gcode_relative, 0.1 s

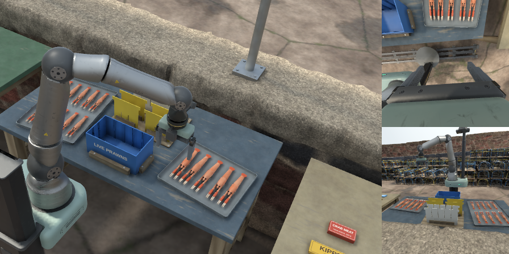R 293 -343 372, 0 0 -100, 1 -100 0, 110. Base. Camera -639 -761 1401, 69 27 -67, 45 -88 11

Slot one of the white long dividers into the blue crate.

G91 G1 X16.6 Y12.5 Z-2.7 A0.0 B0.0 C2.8 S110.0
